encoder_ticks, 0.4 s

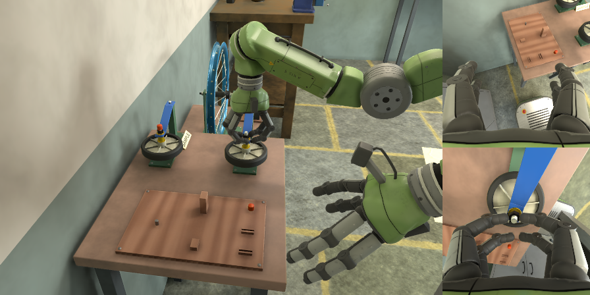R joints 9 -12 58 66 65 -148 -147, 476 -245 855, -2 7 -100, -94 -33 0, 15, tips 19 -18 130, 18 13 130, -18 12 130, -18 -11 131. L joints -14 -68 37 141 22 -77 108, 341 133 957, 69 -17 -70, -28 -96 -5, 126, tips 18 74 147, 18 -74 147, -18 -74 147, -18 74 147. Torso joints 701. Base. Camera 420 490 1333, 14 -82 -56, -99 -17 -1
2154,1906,2704,2796,2785,361,379,15,19,-18,130,18,13,130,-18,12,130,-18,-11,131,1892,1279,2472,3652,2296,1174,3272,126,18,74,147,18,-74,147,-18,-74,147,-18,74,147,701,0,0,2048

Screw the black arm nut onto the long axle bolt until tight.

2154,1881,2758,2749,2706,467,730,0,19,-10,127,18,3,124,-18,2,124,-18,-2,124,1892,1279,2472,3651,2296,1174,3272,126,18,74,147,18,-74,147,-18,-74,147,-18,74,147,702,0,0,2048
